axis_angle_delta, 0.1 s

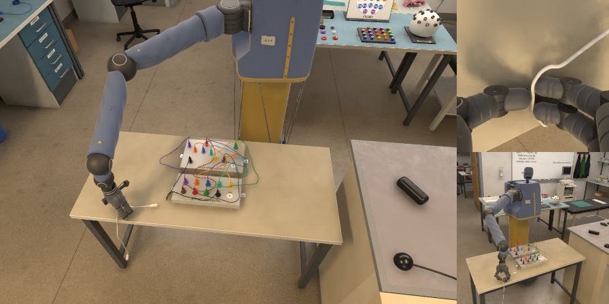R 807 -734 4, 0 0 -100, 65 76 0, 1, tips 0 -13 158, 15 10 160, -15 11 160. Base. Camera 1490 -228 1249, -64 -1 -77, -1 100 0

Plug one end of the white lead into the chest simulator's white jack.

position: 0.0 0.0 0.0; gripper: 0.0; thumb: 0.0 0.0 0.0; index: 0.0 -0.1 -0.1; middle: 0.0 -0.1 0.0
base: 0.0 0.0 0.0
